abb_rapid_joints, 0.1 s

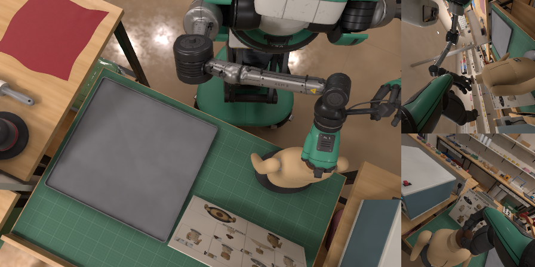R joints 135 13 -84 81 85 -91 81, 532 65 374, 5 17 -98, 99 -15 2, 17, tips 15 29 124, 24 58 125, 6 64 125, -10 43 56, -22 42 51. L joints 149 121 -107 138 135 -46 -101, 409 259 333, 92 -26 -28, 18 95 -26, 46, tips 15 -17 125, 24 -77 126, 6 -78 125, -10 -40 66, -21 -39 60. Torso joints 180. Base. Camera 642 -234 1187, -20 0 -98, -3 100 0
T_ROB_R: MoveAbsJ [135.4,13.0,-84.3,81.2,84.6,-91.2,80.5], vmax, fine, tool0;
T_ROB_R: g_MoveTo 16.7;
T_ROB_R: Set_thumb [14.5,29.0,124.2];
T_ROB_R: Set_index [23.7,57.8,125.2];
T_ROB_R: Set_middle [6.3,63.5,125.3];
T_ROB_R: Set_ring [-10.3,43.2,56.0];
T_ROB_R: Set_little [-21.9,41.9,51.1];
T_ROB_L: MoveAbsJ [149.4,120.8,-106.8,138.4,135.2,-46.1,-101.0], vmax, fine, tool0;
T_ROB_L: g_MoveTo 45.7;
T_ROB_L: Set_thumb [15.2,-16.7,124.5];
T_ROB_L: Set_index [23.7,-77.2,125.6];
T_ROB_L: Set_middle [6.0,-77.6,125.4];
T_ROB_L: Set_ring [-10.0,-40.1,65.9];
T_ROB_L: Set_little [-21.5,-39.3,59.6];
Set_torso [179.7];
Set_base [0.0,0.0,0.0];

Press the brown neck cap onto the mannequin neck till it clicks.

T_ROB_R: MoveAbsJ [135.3,12.0,-83.9,80.5,84.5,-90.9,80.3], vmax, fine, tool0;
T_ROB_R: g_MoveTo 1.6;
T_ROB_R: Set_thumb [14.7,39.2,120.9];
T_ROB_R: Set_index [22.8,55.8,123.9];
T_ROB_R: Set_middle [6.0,55.6,122.3];
T_ROB_R: Set_ring [-10.7,42.7,55.5];
T_ROB_R: Set_little [-21.3,41.2,51.4];
T_ROB_L: g_MoveTo 46.0;
T_ROB_L: Set_thumb [15.1,-17.0,124.5];
T_ROB_L: Set_middle [6.0,-76.9,125.3];
T_ROB_L: Set_ring [-9.6,-40.3,65.3];
T_ROB_L: Set_little [-21.3,-39.5,58.9];
Set_base [-0.1,0.0,0.0];
